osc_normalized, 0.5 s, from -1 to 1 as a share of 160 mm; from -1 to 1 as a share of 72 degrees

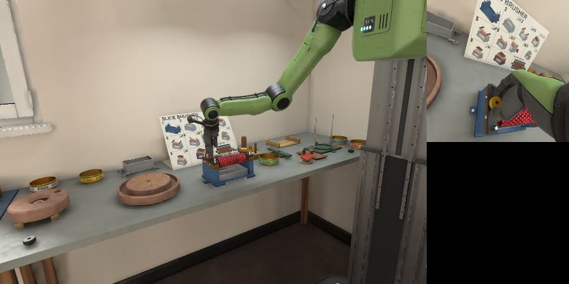R 431 -474 127, 4 11 -99, -40 -91 -12, 23, tips 14 29 124, 24 67 125, 6 66 124, -10 43 55. Base. Camera 829 452 438, -40 -88 -25, -90 42 -5

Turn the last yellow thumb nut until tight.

[-0.007, -0.001, -0.004, -0.044, -0.010, 0.420, 0.38, -0.003, -0.073, 0.014, 0.003, 0.042, 0.005, 0.000, 0.040, 0.006, 0.000, 0.000, 0.000, 0.000, 0.000, 0.000]
